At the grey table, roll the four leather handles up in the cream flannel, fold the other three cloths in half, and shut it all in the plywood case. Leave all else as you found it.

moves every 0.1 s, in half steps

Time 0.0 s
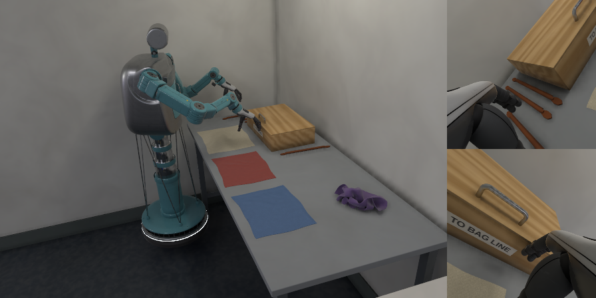C526 R517714746500600500600500496096t515488623i521606624m504606625e450661687 L494704849500600500400500504096t515512623i521394624m504394625e410692865

hold
L498500503 B500500499
L494500511500498500500 B501498497
L488500519 B502496494
L484500525500496500500 B504495491
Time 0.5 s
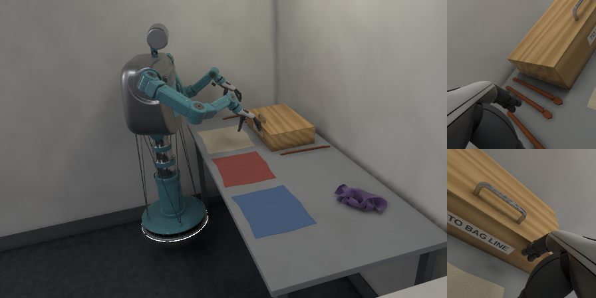C526 R517714744500600500600500495096t515488623i521606624m504606625e449661686 L494704850500600500400500504096t515512623i521394624m504394625e409692865

L478500533500494500500 B505493488
L473500542500494500500 B505491486
L470500547500494500500 B506490484
L466500552500492500500 B506490482
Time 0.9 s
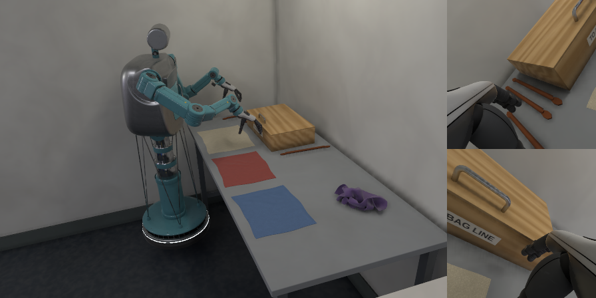C526 R518714734500600500600500491096t515488623i521606624m504606625e447661679 L494704849500600500400500504096t515512623i521394624m504394625e409691864

L464500558500492500500 B507489480
L462500561502492501500 B508488479
L460500563502490501500 B508487478
L459500564500490500500 B508487478
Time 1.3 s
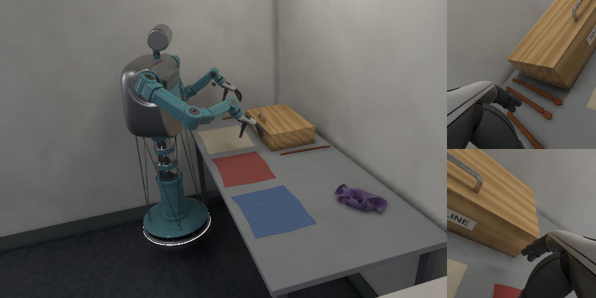C526 R518714720500600500599500484096t515488623i521606624m504606625e444661669 L495704849500600500400500504096t515512623i521394624m504394625e408690860

L458500563500490500500 B508487478
L459500562500490500500 B507487479
L463500560502492501500 B507488480
L462500557502492501500 B507489481
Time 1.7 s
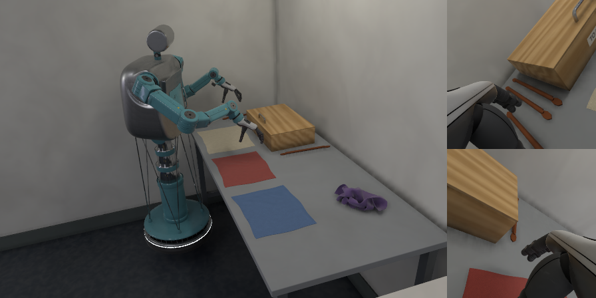C526 R517714705500600500598500478096t515488623i521606624m504606625e440661659 L494704849500600500400500504096t515512623i521394624m504394625e406688855

L468502553500492500500 B507489482
L471502546500492500500 B506490484
L474500538 B505492486
L479500534502496501500e484498498 B504494489
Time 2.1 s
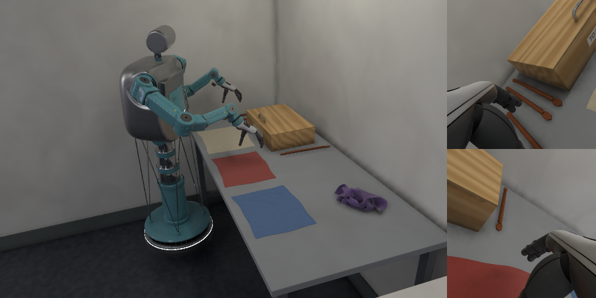C526 R516714693500600500596500473096t515488623i521606624m504606625e436661651 L494704849500600500400500504096t515512623i521394624m504394625e406686850

L485500526500496500500 B503496492
L491500516 B501497495
L495500506
L498500503
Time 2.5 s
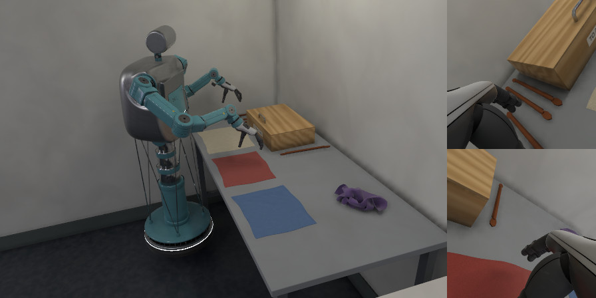C526 R515714689500600500596500471096t515488623i521606624m504606625e435661649 L494704849501600500400501504096t515512623i521394624m504394625e406686848

hold
hold
hold
L502502501500492500500t500499500i500501500m500502500
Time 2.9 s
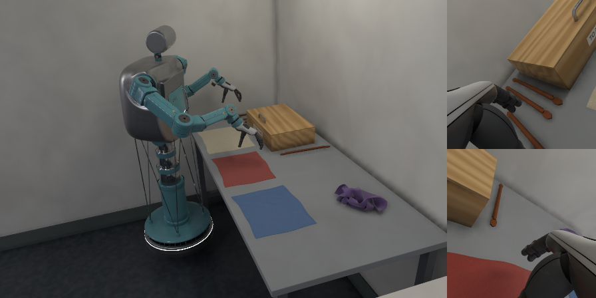C526 R515714689500600500596500471096t515488623i521606624m504606625e435661649 L494704849500600500400500504096t515512623i521394624m504394625e405686848

L505508506500482500500t500493501i500507501m500507500
L507512508500474500500t500489501i500512501m500512500
L510512507500468500500t500485501i500514501m500512500
L510512507500466500500t500487500i500512500m500512500
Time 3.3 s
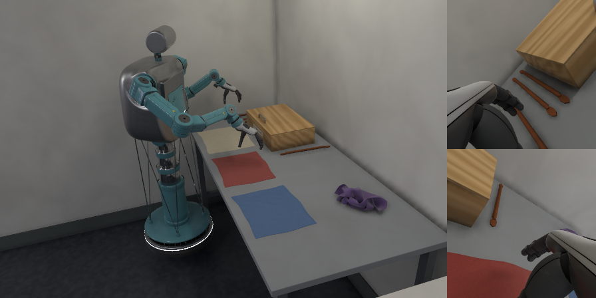C526 R515714689500600500596500471096t515488623i521606624m504606625e435661649 L495706851500600500401500486081t515501624i521406626m504405625e407689844

L510514510500466500500t500488500i500511500m500512500
L510514510500466500500t500487500i500511500m500512500
L510514510500466500500t500487500i500512500m500512500
L511514508500466500500t500496500i500502500m500501500
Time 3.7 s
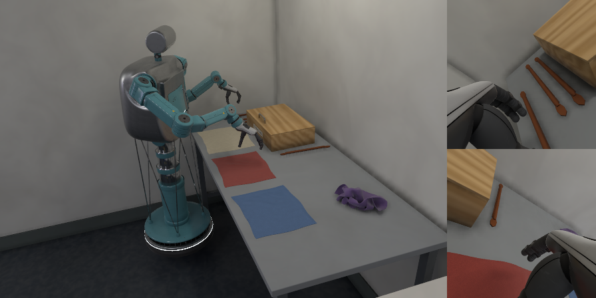C526 R515714689500600500596500471096t515488623i521606624m504606625e435661649 L498709853500600499407500462051t515486624i521421626m504419625e410692839

L508514509500466500500t501484498i500510499m500505499
L508514509502466501500t500499500i500503500m500504500
L510514510503466500500t500499500
L511512508501468498500t500497500i500504500m500502500
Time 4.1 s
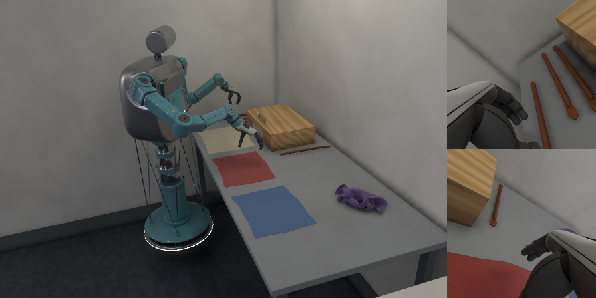C526 R515714689500600500596500471096t515488623i521606624m504606625e435661649 L500712855500600500420500440039t515479624i521426625m504424625e414695834

L508514509500468500500t500501500i500499500m500501500
L508514509500466500500i500499500m500501500
L510514510500466500500
L511514508500466500500
